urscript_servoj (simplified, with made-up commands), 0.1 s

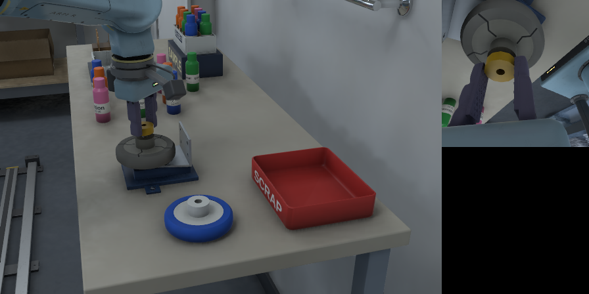R joints 64 37 89 109 -65 88 -123, 470 -26 96, 0 0 -100, -71 -70 0, 30. Torso joints 372. Camera 387 -814 435, 24 87 -43, 96 -27 0
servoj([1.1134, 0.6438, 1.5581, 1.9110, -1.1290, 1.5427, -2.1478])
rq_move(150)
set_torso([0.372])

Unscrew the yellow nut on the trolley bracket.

servoj([1.1119, 0.6485, 1.5575, 1.9132, -1.1344, 1.5413, -2.1546])
rq_move(255)
